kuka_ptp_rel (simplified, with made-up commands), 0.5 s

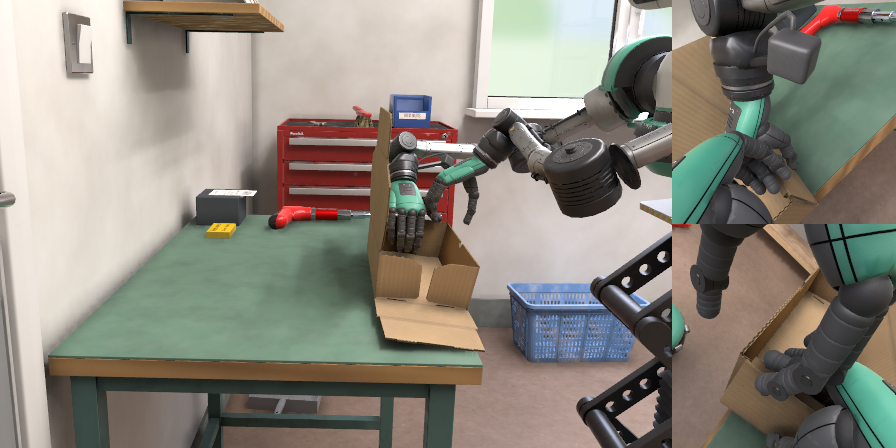R joints 56 33 -47 74 87 -82 -73, 530 -134 806, 1 -1 -100, -13 99 -1, 5, tips 14 35 124, 20 56 125, 4 55 125, -12 57 121, -27 55 109. L joints 68 4 -79 98 23 -92 75, 450 -140 870, 3 0 -100, -99 14 -3, 46, tips 15 -14 124, 21 -79 126, 4 -71 122, -12 -79 122, -28 -82 110. Torso joints 234. Base. Camera 624 1189 1152, 5 -97 -22, -100 -6 2

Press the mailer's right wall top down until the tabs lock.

R: PTP_REL {A1 -0.13, A2 0.21, A3 0.04, A4 0.47, A5 0.00, A6 0.05, A7 0.20}
R: GRIP(0.0)
L: PTP_REL {A1 0.58, A2 -0.25, A3 0.73, A4 0.63, A5 0.52, A6 -1.17, A7 -0.25}
L: GRIP(58.5)
L: SET_middle({middle_x -0.2, middle_y -5.3, middle_z -0.4})
